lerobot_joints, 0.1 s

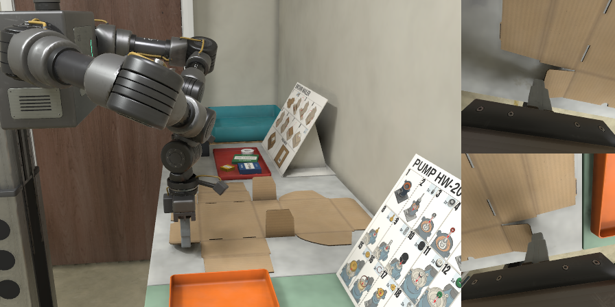R joints 82 50 -113 123 -68 -20 -20, 381 -322 43, 0 -1 -100, 1 -100 1, 0. L joints 83 7 -113 113 -71 -15 15, 378 73 43, 0 1 -100, 1 -100 -1, 0. Torso joints 780. Base. Camera 402 -1291 536, 8 96 -28, 100 -9 -2
{"right_j1.pos": 82.1, "right_j2.pos": 49.8, "right_j3.pos": -112.6, "right_j4.pos": 122.8, "right_j5.pos": -68.4, "right_j6.pos": -19.7, "right_j7.pos": -20.2, "right_grip.pos": 0, "left_j1.pos": 83.3, "left_j2.pos": 7.3, "left_j3.pos": -113.0, "left_j4.pos": 113.5, "left_j5.pos": -70.7, "left_j6.pos": -15.3, "left_j7.pos": 15.5, "left_grip.pos": 0, "t1.pos": 780.3, "forward.pos": 0.0, "left.pos": 0.0, "turn_left.pos": 0.0}

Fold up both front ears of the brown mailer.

{"right_j1.pos": 83.8, "right_j2.pos": 48.5, "right_j3.pos": -111.8, "right_j4.pos": 124.8, "right_j5.pos": -70.0, "right_j6.pos": -18.2, "right_j7.pos": -16.8, "right_grip.pos": 0, "left_j1.pos": 86.3, "left_j2.pos": 5.2, "left_j3.pos": -113.5, "left_j4.pos": 114.0, "left_j5.pos": -69.3, "left_j6.pos": -12.9, "left_j7.pos": 17.7, "left_grip.pos": 0, "t1.pos": 781.2, "forward.pos": 0.0, "left.pos": 0.0, "turn_left.pos": 0.0}
